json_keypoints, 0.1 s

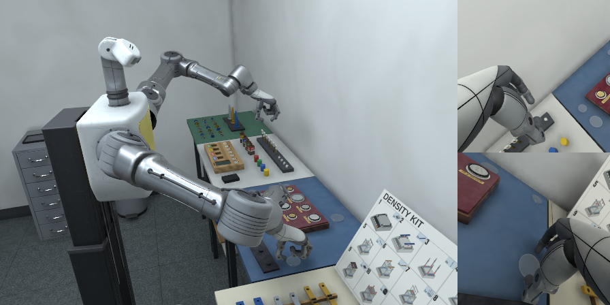R 565 -178 17, 1 0 -100, 100 -6 1, 27, tips 15 20 123, 17 80 124, 7 47 79, -11 44 71. L 581 410 292, 0 0 -100, -100 2 0, 14, tips 16 -29 123, 18 -72 124, 7 -47 80, -11 -44 71. Base. Camera 335 -1167 851, 4 91 -40, 100 -7 -6
{"right": {"points": [564.2, -178.2, 136.9, 541.8, -176.6, 16.8, 588.5, -179.5, 17.1], "thumb": [14.6, 20.5, 123.4], "index": [16.7, 79.9, 123.6], "middle": [7.1, 46.9, 79.3], "ring": [-10.7, 43.6, 71.0]}, "left": {"points": [580.5, 410.6, 412.1, 563.5, 410.5, 292.1, 597.9, 409.8, 292.1], "thumb": [16.1, -29.1, 122.6], "index": [17.5, -72.4, 124.0], "middle": [7.2, -47.0, 79.8], "ring": [-10.6, -43.6, 71.1]}, "base": [0.0, 0.0, 0.000]}

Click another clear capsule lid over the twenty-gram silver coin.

{"right": {"points": [564.0, -178.8, 130.3, 541.3, -177.0, 10.0, 589.2, -179.9, 10.5], "thumb": [14.6, 18.4, 123.4], "index": [16.7, 78.9, 123.6], "middle": [6.1, 46.9, 80.3], "ring": [-10.7, 43.6, 72.0]}, "left": {"points": [580.1, 410.5, 412.3, 563.0, 410.4, 292.3, 597.6, 409.6, 292.4], "thumb": [16.4, -29.9, 122.5], "index": [17.3, -72.3, 124.0], "middle": [7.2, -47.1, 79.9], "ring": [-10.6, -43.6, 71.2]}, "base": [-0.1, 0.0, 0.000]}
